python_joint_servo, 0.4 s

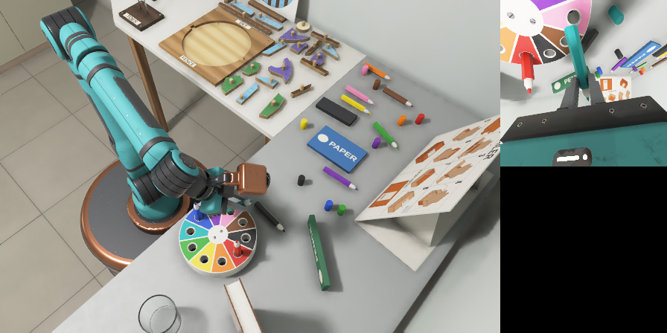R joints 29 -23 122 38 63 -56, 498 -106 147, 56 32 -77, -30 94 17, 19. Base. Camera 704 -513 1027, -22 50 -84, 92 39 -1
arm.servo_j([0.513, -0.401, 2.128, 0.662, 1.108, -0.975])
arm.gripper.move(0.019)
base.move(0.000, 0.000, 0.000)

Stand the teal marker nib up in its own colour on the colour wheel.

arm.servo_j([0.852, -0.407, 2.207, 1.030, 1.328, -1.546])
arm.gripper.move(0.013)
